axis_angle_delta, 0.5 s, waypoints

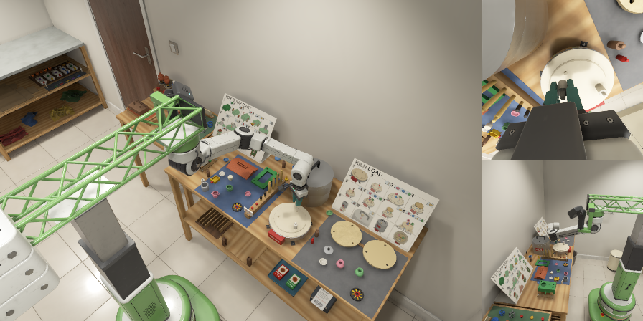R 715 -319 932, 0 0 -100, -42 -91 0, 19. Base. Camera -230 -868 2305, 51 50 -71, 67 -74 -4

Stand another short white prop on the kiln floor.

position: 0.2 -0.8 -1.9; rotation: -0.02 0.00 -1.00 4.7; gripper: 1.1
base: 0.0 0.0 0.0
